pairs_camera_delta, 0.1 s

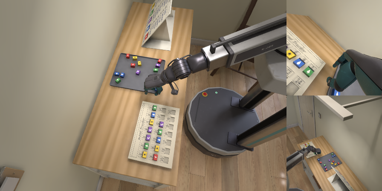R 41 -12 907, -3 49 87, -99 -11 3, 17, tips 15 22 122, 15 73 123, 6 36 87, -9 31 79, -18 32 70. Base. Camera 855, 1 -49 -87

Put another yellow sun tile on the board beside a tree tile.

position x=-16 y=-44 z=+24 rotation rx=+0.1 ry=-0.8 rz=-1.3 grip=+1 thumb thumb_x=+0 thumb_y=+0 thumb_z=+0 index index_x=+0 index_y=-1 index_z=+0 middle middle_x=+0 middle_y=+0 middle_z=+0 ring ring_x=+0 ring_y=+0 ring_z=-1 little little_x=+0 little_y=+0 little_z=+0
